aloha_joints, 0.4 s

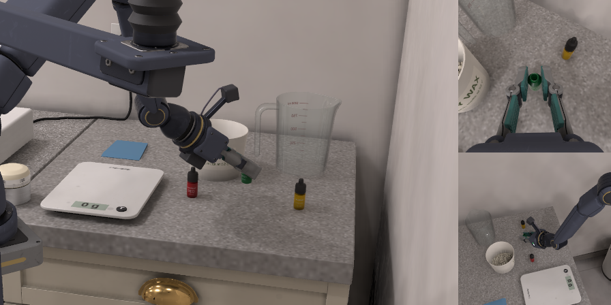R joints -18 46 4 114 -138 40 -19, 649 116 65, 81 -11 -57, -13 -99 0, 18. Camera -141 -883 566, 56 75 -35, 81 -58 5
[-0.323, 0.805, 0.070, 1.981, -2.415, 0.699, -0.339, 0.19]

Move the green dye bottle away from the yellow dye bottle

[-0.197, 0.720, 0.134, 2.367, -2.776, 0.937, -0.133, 0.14]
